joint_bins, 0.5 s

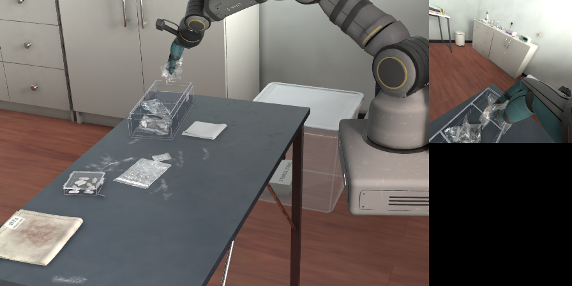R joints 39 51 12 66 130 -33 -82, 595 -366 137, 43 5 -90, 3 -100 -4, 0, tips 5 29 104, 16 40 105, 5 38 53. Torso joints 513. Base. Camera 312 1308 754, 9 -89 -45, -100 -9 -3

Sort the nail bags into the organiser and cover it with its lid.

122 167 129 57 132 90 114 0 128 128 128 128 128 128 128 128 128 128 128 128 128
